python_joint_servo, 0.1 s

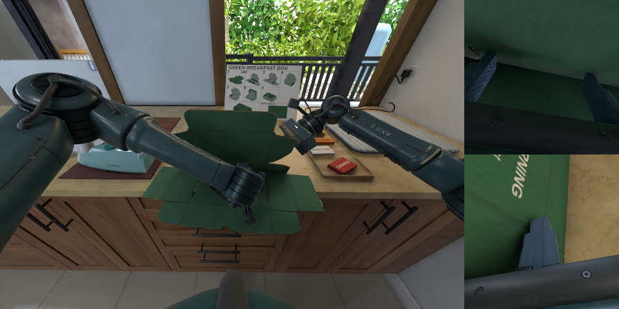R joints 76 45 -66 86 -55 77 -61, 494 -109 995, -12 78 -61, 99 16 1, 0. L joints 107 7 -114 114 -132 78 -65, 472 -31 918, 76 -5 -65, 7 100 0, 100. Torso joints 324. Base. Head 0 36. Camera 115 -1 1268, 81 0 -59, 0 -100 0
right.servo_j([1.334, 0.781, -1.144, 1.501, -0.969, 1.344, -1.065])
right.gripper.move(0.000)
left.servo_j([1.873, 0.123, -1.990, 1.987, -2.305, 1.369, -1.137])
left.gripper.move(0.100)
torso.move(0.324)
base.move(0.000, 0.000, 0.000)
head.move(0.002, 0.628)

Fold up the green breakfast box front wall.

right.servo_j([1.360, 0.786, -1.177, 1.556, -1.031, 1.329, -0.985])
left.servo_j([1.859, 0.123, -2.001, 1.979, -2.296, 1.355, -1.147])
base.move(0.000, 0.000, 0.001)
